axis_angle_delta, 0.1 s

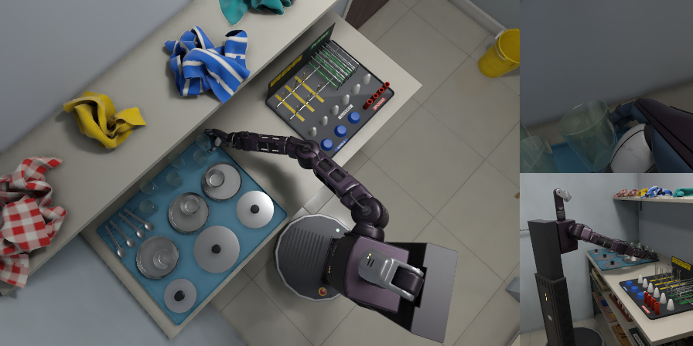R 709 -313 39, 63 59 -50, 69 -73 0, 58, tips 13 4 105, 20 74 105, 5 74 105, -8 34 55, -17 33 50. Base. Camera 373 4 1290, 6 -20 -98, -96 -29 0

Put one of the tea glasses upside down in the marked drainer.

position: 0.0 0.0 0.0; gripper: 5.0; thumb: 0.0 0.4 0.0; index: 0.0 -0.6 0.0; middle: 0.0 -0.5 0.0; ring: 0.0 0.0 0.0; little: 0.0 0.0 0.0
base: 0.0 0.0 0.0
